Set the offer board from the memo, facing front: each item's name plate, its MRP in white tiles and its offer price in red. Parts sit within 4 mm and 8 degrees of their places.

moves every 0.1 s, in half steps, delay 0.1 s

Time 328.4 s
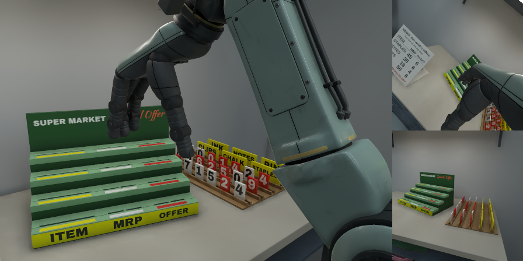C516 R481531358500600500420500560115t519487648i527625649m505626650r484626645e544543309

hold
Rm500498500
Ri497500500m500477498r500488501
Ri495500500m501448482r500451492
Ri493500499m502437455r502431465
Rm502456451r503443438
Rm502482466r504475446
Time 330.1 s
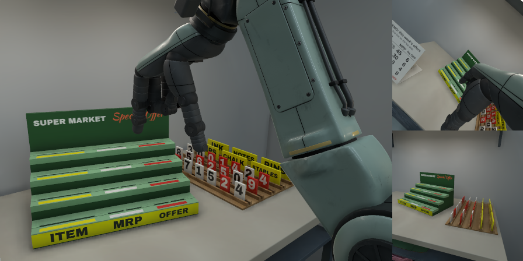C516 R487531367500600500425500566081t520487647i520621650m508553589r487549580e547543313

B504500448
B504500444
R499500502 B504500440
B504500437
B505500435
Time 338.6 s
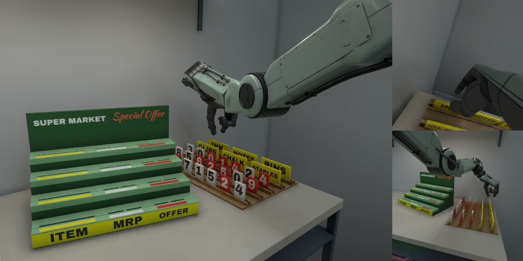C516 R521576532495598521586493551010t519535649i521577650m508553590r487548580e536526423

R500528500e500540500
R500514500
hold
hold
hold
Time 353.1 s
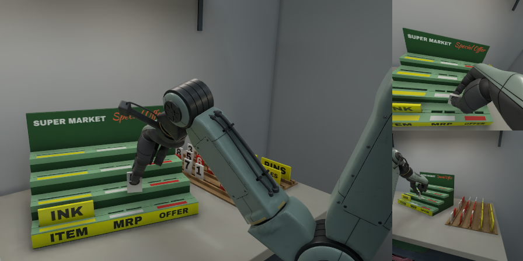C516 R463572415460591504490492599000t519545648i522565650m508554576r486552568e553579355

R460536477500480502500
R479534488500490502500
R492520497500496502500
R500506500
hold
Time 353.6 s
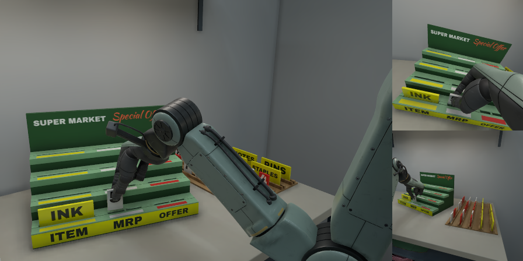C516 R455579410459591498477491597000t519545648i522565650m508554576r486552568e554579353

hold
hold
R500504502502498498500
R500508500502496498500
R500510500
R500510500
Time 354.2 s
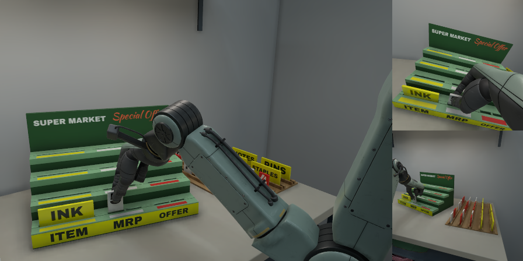C516 R455581410460591498475491596000t519545648i522565650m508554576r486552568e555580353

R500512500
R500512500
R500510500
R500510500
hold
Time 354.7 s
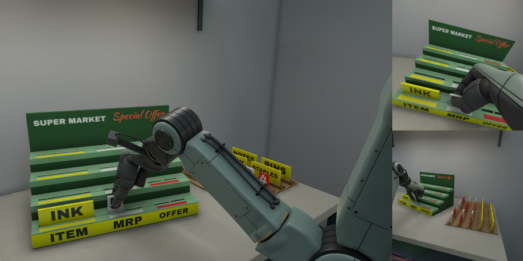C516 R455583410459591498475491596000t519545648i522565650m508554576r486552568e556580352

R500502500
hold
hold
R502500500508500503500t502511497i502488496
R502500498514500505500t501504499i501495499
R500500496516500507500t500499500i500500499
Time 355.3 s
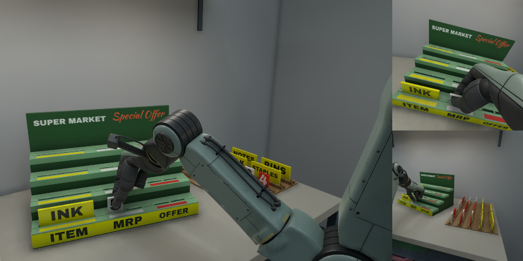C516 R455584411459591501475488596000t519545648i522565650m508554576r486552568e558580352

R502500496514500507500i500500499
R502498498510500505500t500499500i500501500
R500494500506500502500i500501500
R498486500t500498500i499502500
R502478500t500493500i499508500m500500502r500499503
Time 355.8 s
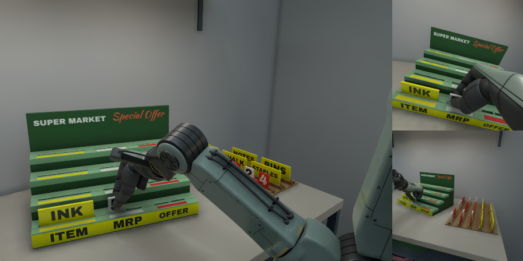C516 R455583410455589510476477594000t519543648i522567650m508554576r486552568e563581349

R512472507498506500500t501491500i499510500m500500505r500499506
R525470516498512498500t500494500i499507500m500499505r500499506
R544478525496520498500t500498500m500499508r500499506
R560490534496528498500m499500505r501498505
R569498541494532500500m499501504r501498505
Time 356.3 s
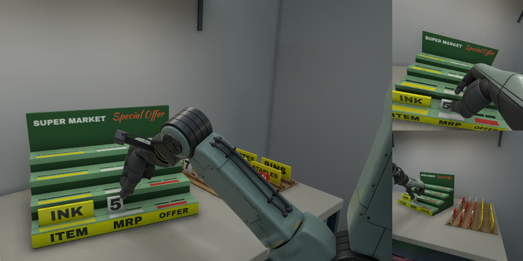C516 R461577414456589513484478596011t519535648i521576650m508553583r486550575e561581350

R571502543494534500500m500500503
R573502545494536498500m500500503
R573500545494536498500
R571500547494534500500m500500502
R571500547496534500500
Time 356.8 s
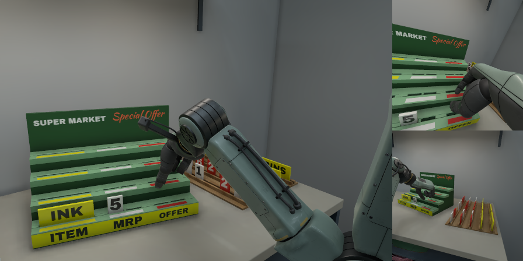C516 R481576426462590521516484597011t519535648i521577650m508553588r487548580e563581350

R573500547496536500500
R573500547494536500500
R571502547494534500500
R571502547496534500500
R573502547496536500500
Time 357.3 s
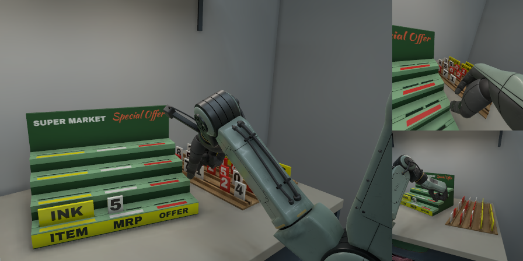C516 R501577439469591527547490588011t519535648i521577650m508553590r487548580e563581353

R573502549496536502500
R571502549496536502500
R569502549496534502500
R565504547496532502500
R559510540498530502500
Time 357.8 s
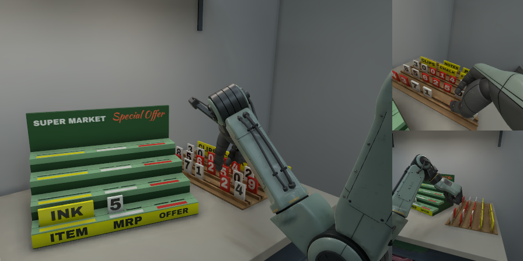C516 R521577453476592532573495568011t519535648i521577650m508553590r487548580e561580359

R542518529500522500500
R523524516500512500500
R508518505
hold
hold
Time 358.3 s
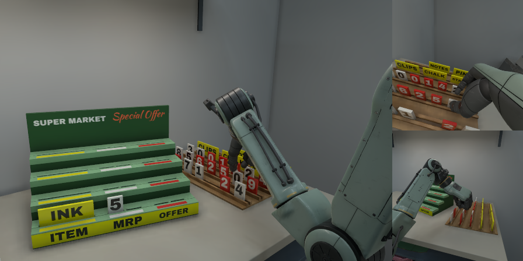C516 R531582460480592534583497555010t519535648i521577650m508553590r487548580e561579362

hold
hold
hold
hold
hold
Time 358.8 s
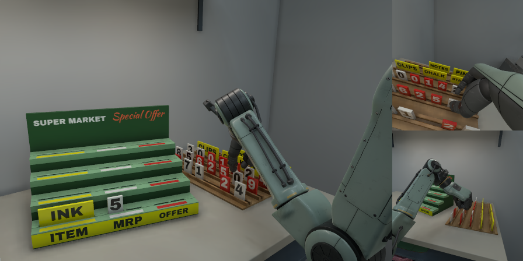C516 R531582460481592534583497555010t519535648i521577650m508553590r487548580e561579362

R500510502t500501500i500498500
R500518502t500504500i500495500
R500520500
R500520500t500503500i501495500
R500518500t500503500i501495500
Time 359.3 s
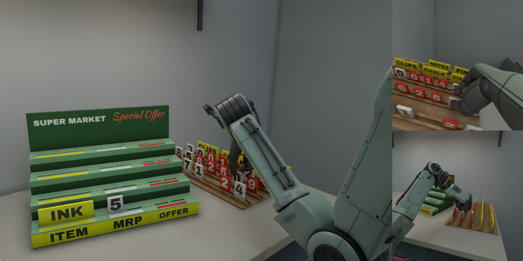C516 R531585460481592534583497555006t519538648i521573650m508553590r487548580e562580361

R500512500t500503500i501495500
R500506500t500503500i500495500
R500504500t500503500i500495500
Rt500503500i501495500
Rt500499500i500498499
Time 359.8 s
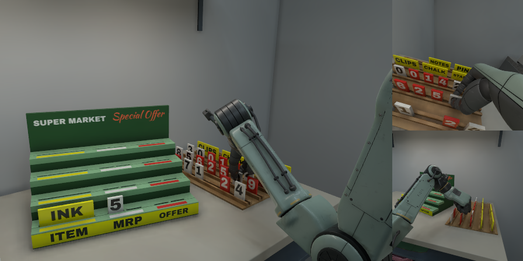C516 R531588460481592534583497555000t520542648i522566651m508553590r487548580e563580359

Rt500504499i501494498m500500499r500500499
R500498500t501511496i502489495m500499496r500500496
R498484500t502518494i502489495
R494464498500496500500m500500496r500500496
R481446491500486500500t502517495i502491496m500500496r500500497
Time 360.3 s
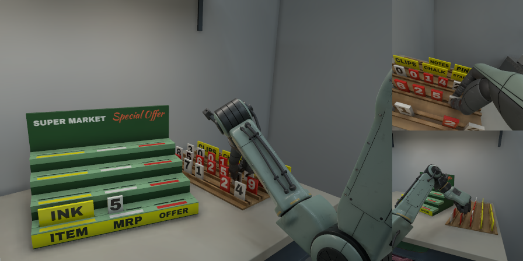C516 R531585460480592535583497556000t519541649i523560650m508552586r487549576e562580361

R465436483502476498500t502516495i502491496m500500496r500500497
R454440477502470498500i501491496m500500496r500500497
R446454470500466500500i501491496m500500496r500501497
R441468462502464500500
R437478455502464500500t503516495m500500497r500501497
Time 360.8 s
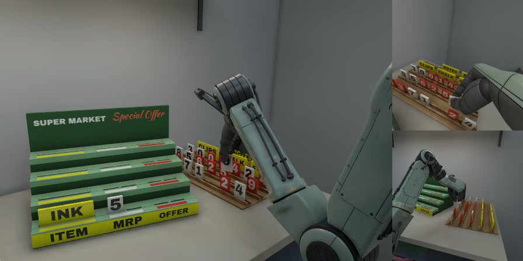C516 R520572454474592530568495573000t519541649i523560650m508552580r487549571e559579362

R433488451500464500500
R431494449500464500500m500501498r499501498
R432496447502464502500
R432498447500464502500i502492496m500501499r500502499
R430500447500464500500
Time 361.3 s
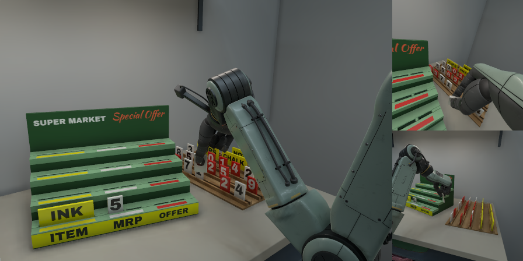C516 R502568440466591522540493591000t519541649i523560650m508553577r486551568e559580358

R429504449500464500500
R429508451500464502500
R429510453502464502500
R431514457502464502500t503517495i500492496
R431518459500466502500
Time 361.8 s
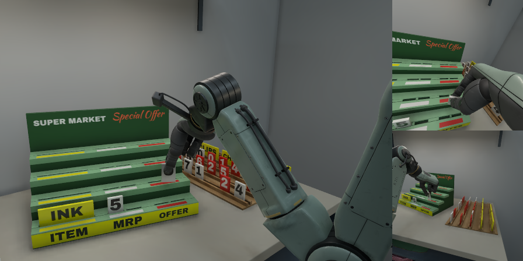C516 R482569426461591510507492599000t520541649i524560650m508554576r487552567e558580355

R435526461500466502500
R440532466500470502500
R460536477500480502500
R481534489500488502500
R494522496
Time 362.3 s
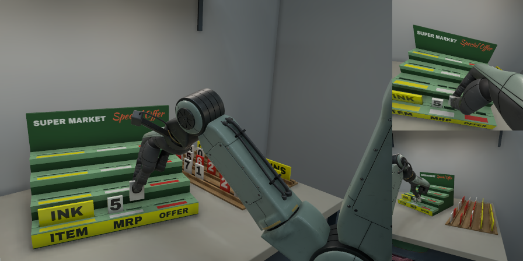C516 R465576415459591499479491597000t519541649i523560650m508554576r487552567e559580353

hold
hold
hold
R498502504496500498500
R495504508490498495500
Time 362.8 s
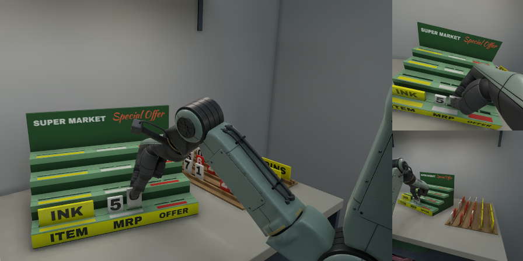C516 R464579415459591498477491597000t519541649i523560650m508554576r487552567e560580352

R495506510486498495500t504517495i501493497
R498510506
R500510502
R502510500
R502512500
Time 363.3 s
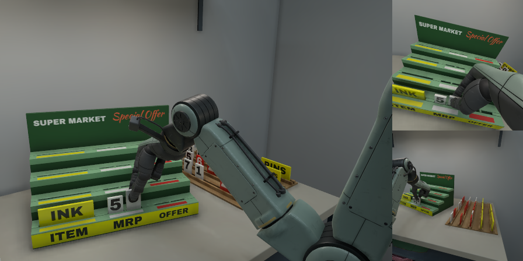C516 R464581416461592491476499597000t520541649i523560650m508554576r487552567e557580355

R500514500
R498510500
R500506500
hold
hold
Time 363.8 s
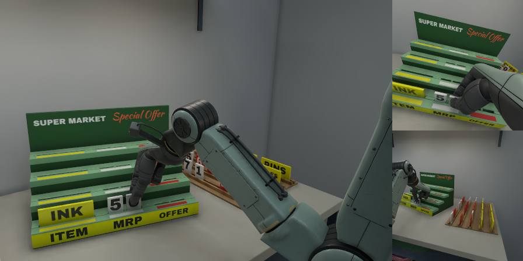C516 R464584416461592491476499597000t520541649i523560650m508554576r487552567e558580354

hold
R500500500506500502500t502509498i500497499
R500498498512500505500t499500500i500501500
R502498496516500507500t500499500
R500500496514500507500
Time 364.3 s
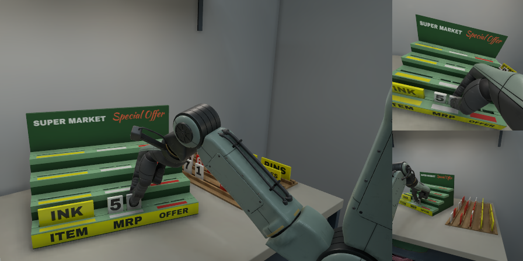C516 R464584416459591497476493597000t519539649i523560650m508554576r487552567e560580352

R500498498510500505500t501500500i500502501
R500496500506500502500i499503501
R500488500t501497499i499508502m500500501r500500501
R502480500t500493499i498514500m500499506r500498505
R512470507500504500500t500491500i498516500m500500507r500499506
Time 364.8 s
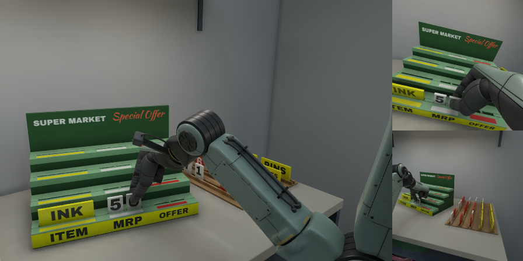C516 R464582416456590503476486596003t520536649i522564651m508554577r487552568e564581350

R525468518500512500500t499495500m500500507r500499506
R542478531498522498500t500499500i500505500m500500503r500499506
R557490544498530496500t500502500m500500503r500498505
R567496551498534496500t500503500i500499500m500500503r500498504
R569500551496536496500t500503500
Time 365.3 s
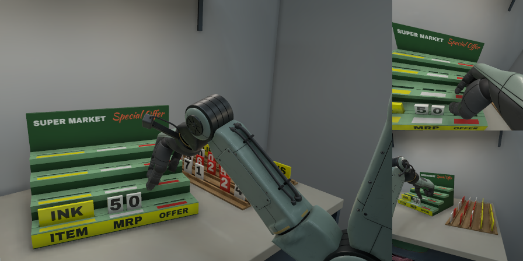C516 R475576424459591510494487599015t520531649i521577651m508553585r487549578e562581351

R568500553496536496500t500503500m500500502
R568498555496536496500t500503500m500500502
R566498555496538496500
R564498557498538496500m500500502
R562500559498536496500
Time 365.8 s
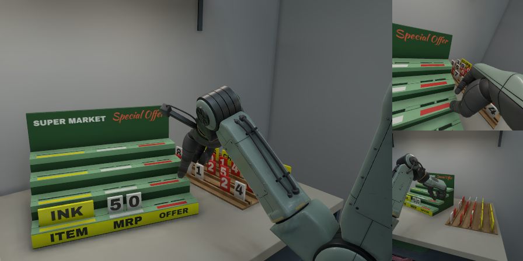C516 R494576439466592519528490596010t520535649i521577650m508553589r487548579e561580355

R562502563496536496500
R562502565496538498500
R560504564496538498500
R560504562496536498500
R560504564496536498500
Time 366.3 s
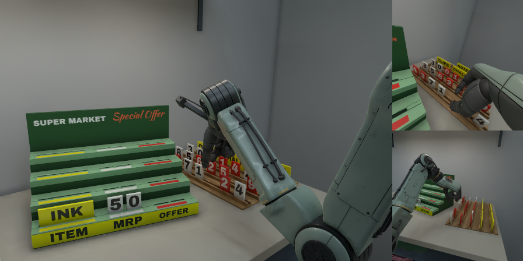C516 R511576457476594526559493581010t520535649i521577650m508553590r487548579e557579363

R560502564496536498500
R560500564496536498500
R556504560496534498500
R550510554498530498500
R533518538498522500500
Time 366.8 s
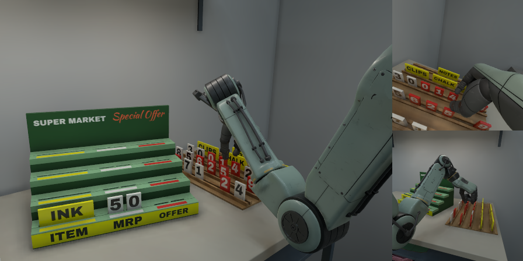C516 R528577474485595528582496558010t520535649i521577650m508553590r487548579e552574376

R519524521500512500500
R508518507
R502506500500502498500
hold
R498500500500500500500
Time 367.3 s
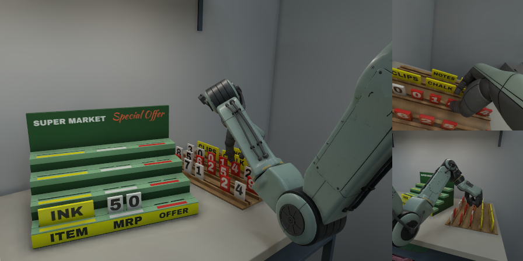C516 R532581479488595528586495550010t520535649i521577650m508553590r487548579e552573380

hold
R500500500
R500504500t500503500i501495500
R500514500t500505500i501494500
R500520500i501494500
R502522500t499504500i500494500
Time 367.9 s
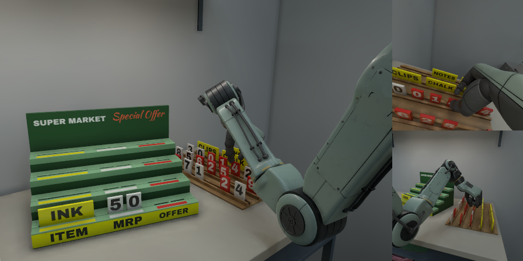C516 R531583479488595529586496550006t520538649i522573651m508553590r487548579e553573379

R502520500t499504500i500494500
R500516500t500504500i501493500
R500510500t500505500
Rt500501500
R500502500t501506498i501492497m500499498r500500499
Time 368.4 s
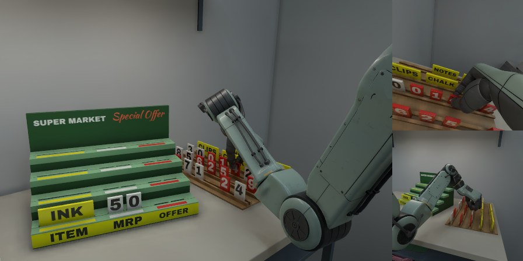C516 R532588479488595529586496550000t519544649i522565651m508553590r487548579e554574377

Rt502512496i502487495m500499496r500500497
Rt502516494i502484493r500500496
Rm500500496r500500496
R500490498500498500500i503484494m500500496r500500497
R498472496m500500496r500500497
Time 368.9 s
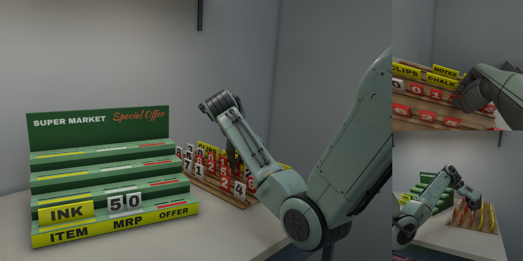C516 R532588479488595528586496550000t519544648i522563650m508552586r487548575e554574377

R491454489502490500500m500500496r500501497
R482438477502478498500
R473436462500470498500m500500496r500501497
R465446453500466500500
R462460449502464500500m500501497r500501497
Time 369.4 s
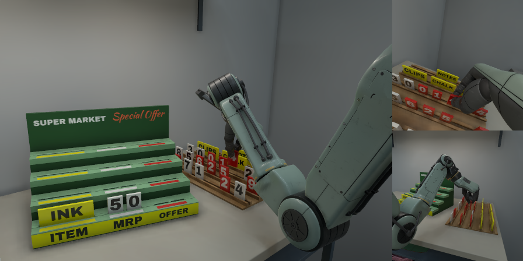C516 R528575473485595527578494563000t519544648i523563650m508552579r487549571e553574377

R456474445502464500500
R452484440500464500500
R450492438500462500500m500501499r500502499
R448496438500462500500
R446498438500464500500
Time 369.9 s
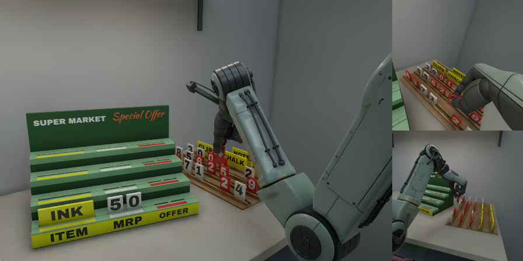C516 R515568457477595522551493586000t519544648i523563650m508553576r487551568e555577368

R446498438502464500500
R446500438502462500500
R446502438500462500500
R446504440500464502500
R444510444500464502500
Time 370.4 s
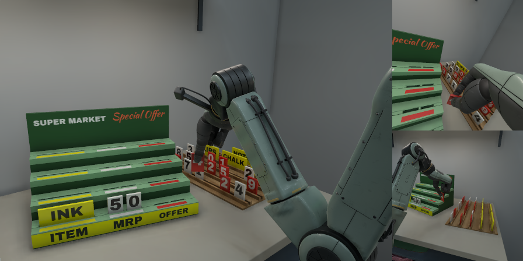C516 R498567438471595514515491598000t519544648i523563650m508554576r487552567e559580358

R442514448500462502500
R441524452500464502500t503515495
R443534456500466502500
R454540467500472502500
R473540480500484502500
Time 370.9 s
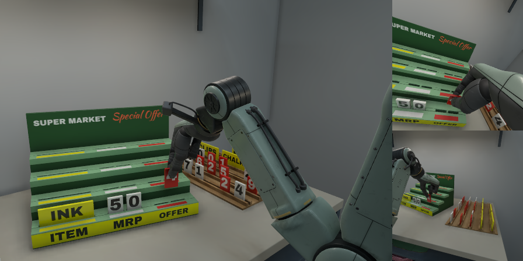C516 R484573425468595504484490598000t519544648i523563650m508554576r487552567e562580354

R489530491500492502500
R496516498
hold
hold
hold
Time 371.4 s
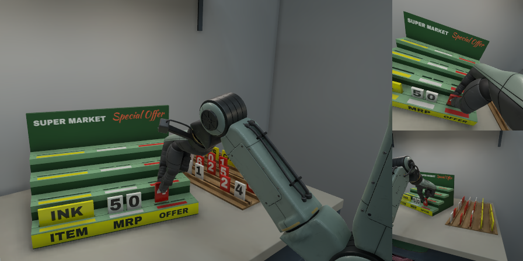C516 R480579422467594502476490597000t519544648i523563650m508554576r487552567e565581351

R500504502500504500500
R500508502502508500500
R500512500
R500512500
R500512500
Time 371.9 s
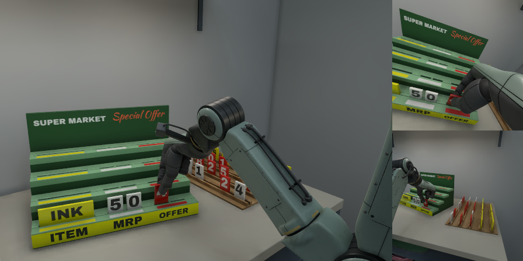C516 R480581422467594504479489597000t519544648i523563650m508554576r487552567e566581350

R500510500
R500510502
R500510502
R500508500
hold
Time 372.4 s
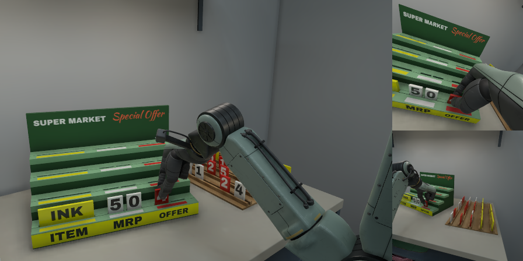C516 R480584422467594504479489597000t519544648i523563650m508554576r487552567e567581349

Rt504515495
hold
Rt503512497i501488496
R500500500506500502500t501505499i500495499
R502500498512500505500t499500500i501500500
R502502496514500505500t500499500i501500500
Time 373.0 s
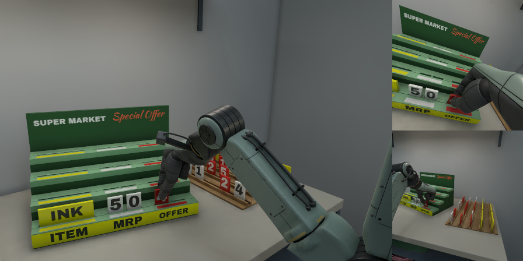C516 R480584422465594507480486597000t520544649i522565651m508554576r487552567e568581348

R502502496514500505500i500503500
R500500496512500505500t500500499i499506501
R500498498t500499499i499508501
R500490500502500502500t500495499i499509498m500499503r500499503
R500480500t500491500i497519499m500498508r500498506
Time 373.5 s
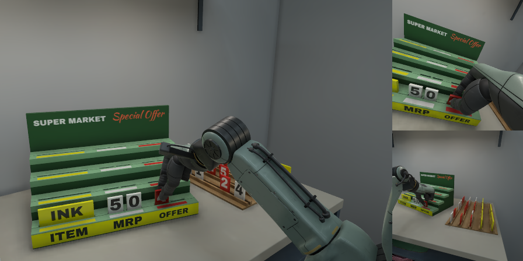C516 R480583422462591515480476595000t519540648i523566651m508554576r487552567e574582344

R506470502500504500500t500493500i497514499m500498509r500499506
R512468507498510500500t500498501i499505500m500500505r500499507
R523476514496518500500t500502500i500497500m500501504r500499506
R533488520496526500500m500500503r500498505
R538498523496532502500m500500503
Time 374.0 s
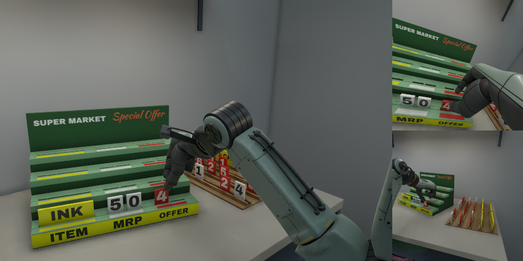C516 R484576424463591517491478597012t519535648i520578650m508552586r487549578e571582346

R540502525494534502500m500500503
R542502527494536502500
R540502531494536502500
R540504531494534502500
R540504529496536502500
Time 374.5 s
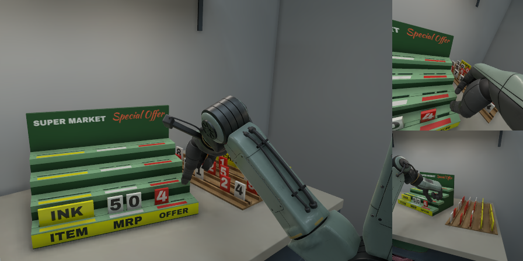C516 R495577432468592523523484596010t519535648i521577650m508552589r487548579e568581348

R538504529496536504500
R538504531496534504500
R540504531496534502500
R540504531496536504500
R538504531496536504500
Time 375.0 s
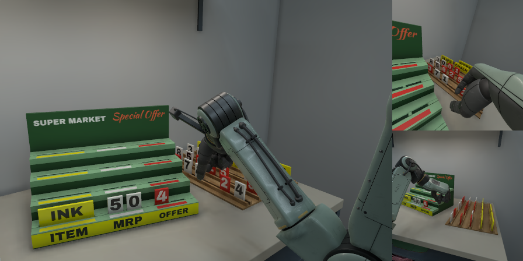C516 R507578441473592529554489583010t519535648i521577650m508552589r487548579e564581352

R538502529496534504500
R538498527496536504500
R536496525496536504500
R530498522498532504500
R525504520498526504500
